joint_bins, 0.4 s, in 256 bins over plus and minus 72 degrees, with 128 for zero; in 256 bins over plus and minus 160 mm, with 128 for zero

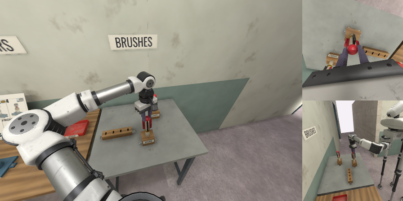R joints -48 105 77 116 71 95 83, 650 -89 222, 0 0 -100, -45 89 0, 30. Torso joints 622. Base. Camera 255 -20 630, 79 -19 -59, -23 -97 0

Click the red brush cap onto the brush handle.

128 128 129 128 129 128 128 135 128 128 128 128
